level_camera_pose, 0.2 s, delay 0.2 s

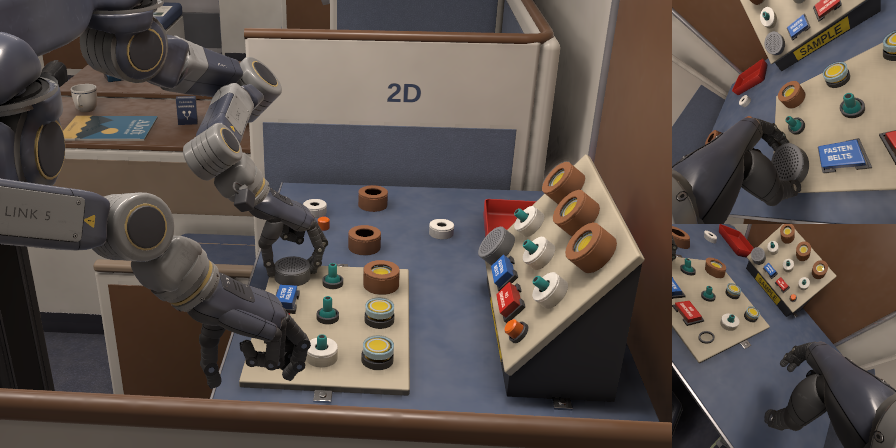R -95 568 746, 0 100 0, 96 0 27, 68, tips 15 5 124, 24 88 126, 6 88 126, -10 40 66, -22 39 59. L -70 666 1151, 0 100 0, -96 0 -27, 50, tips 15 -13 124, 24 -79 125, 5 -78 124, -10 -43 56, -22 -42 51. Base. Camera 699, 0 46 89, 100 0 0
R476642437500600500596500527068t500500500i500500500m500500500r500500500l500500500 L483666538500600500404500473050t500500500i500500500m500500500r500500500l500500500 B500500500

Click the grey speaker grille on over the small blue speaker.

Rm500501500 L482666538499600500404499473035t505450482i498526494m500523492
